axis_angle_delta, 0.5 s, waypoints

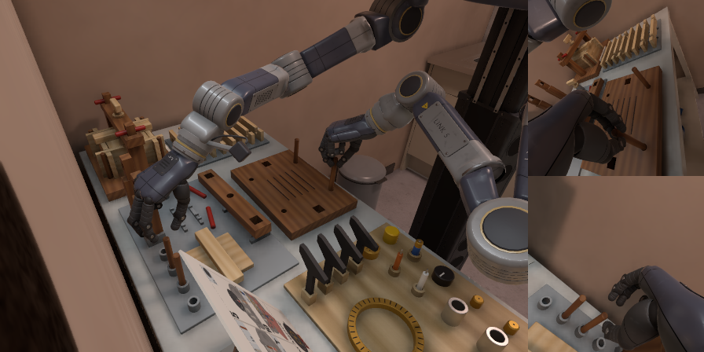R 721 47 128, 17 7 -98, 92 35 19, 30, tips 15 24 124, 24 69 125, 7 69 125, -10 40 66, -21 39 59. L 311 -44 115, 9 -7 -99, -69 72 -11, 2, tips 14 -38 124, 23 -56 125, 6 -55 125, -10 -43 56, -22 -42 51. Base. Camera 706 498 549, -29 -75 -59, -93 36 0

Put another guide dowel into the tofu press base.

right position: 0.0 0.0 0.0; gripper: 2.9; thumb: 0.0 0.0 0.0; ring: 0.0 0.0 0.0; little: 0.0 0.0 0.0
left position: 0.0 0.0 -2.1; rotation: -0.62 0.77 -0.13 0.1; gripper: 0.0; thumb: 0.1 -1.1 -0.4; index: -0.2 0.7 -0.2; middle: 0.0 0.4 -0.2; ring: 0.0 0.0 0.0; little: 0.1 0.1 0.0
base: 0.0 0.0 0.0
